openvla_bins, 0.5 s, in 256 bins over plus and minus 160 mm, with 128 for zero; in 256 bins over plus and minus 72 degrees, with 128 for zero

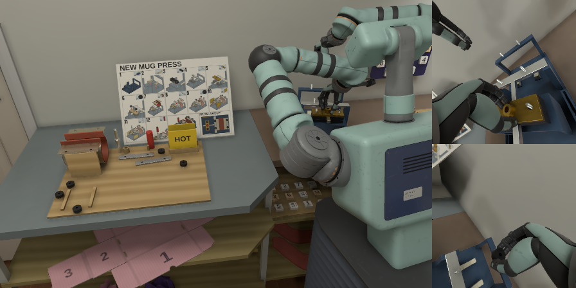R 378 -285 1236, 3 84 54, -30 -51 81, 17, tips 13 23 104, 18 53 105, 4 52 105. L 396 -123 1194, 1 84 54, 37 50 -79, 26, tips 12 -20 105, 18 -61 105, 3 -58 105. Base. Camera 688, -3 -84 -54

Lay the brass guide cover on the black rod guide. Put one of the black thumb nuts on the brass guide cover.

128 128 128 128 128 128 8 128 128 128 128 128 128 128 128 128 121 113 119 128 132 130 91 128 128 128 128 129 128 128 128 128 128 128 128
